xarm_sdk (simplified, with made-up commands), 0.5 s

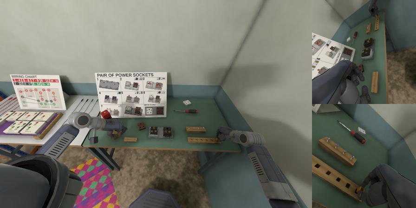R 514 -341 45, 0 0 -100, 99 13 0, 2, tips 15 35 124, 16 59 126, 6 44 71, -10 40 63, -21 40 57. L 384 279 132, 0 0 -100, -64 77 0, 4, tips 17 -33 107, 18 -61 108, 6 -43 74, -10 -40 66, -21 -39 60. Base. Camera 113 14 693, 70 12 -70, 17 -99 0
right.set_servo_cartesian([514.5, -341.0, 44.7, -179.9, 0.0, 97.5])
right.set_gripper_position(14)
right.move_thumb(15.0, 34.5, 124.5)
right.move_index(15.7, 58.6, 125.7)
right.move_middle(6.2, 43.5, 70.9)
right.move_ring(-10.3, 40.5, 62.8)
right.move_little(-21.3, 39.5, 57.2)
left.set_servo_cartesian([384.4, 279.3, 132.2, 180.0, 0.2, -140.0])
left.set_gripper_position(35)
left.move_thumb(17.2, -33.2, 106.8)
left.move_index(18.0, -60.9, 107.7)
left.move_middle(6.3, -43.4, 73.9)
left.move_ring(-9.6, -40.1, 65.9)
left.move_little(-21.4, -38.7, 59.7)
base.move(0.0, 0.0, 0.0)

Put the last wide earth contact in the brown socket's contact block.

right.set_servo_cartesian([519.2, -254.1, 99.6, -179.9, -0.1, 97.5])
right.set_gripper_position(0)
right.move_thumb(14.9, 38.0, 124.4)
right.move_index(15.8, 56.2, 125.0)
right.move_middle(6.1, 43.4, 70.6)
right.move_ring(-10.0, 40.4, 63.0)
right.move_little(-21.0, 39.5, 57.2)
left.set_servo_cartesian([384.3, 279.3, 132.3, 180.0, 0.2, -140.0])
left.set_gripper_position(37)
left.move_thumb(17.1, -33.2, 106.8)
left.move_index(17.8, -61.4, 107.5)
left.move_middle(6.2, -44.0, 73.8)
left.move_ring(-9.6, -40.0, 65.8)
left.move_little(-21.0, -38.8, 59.1)
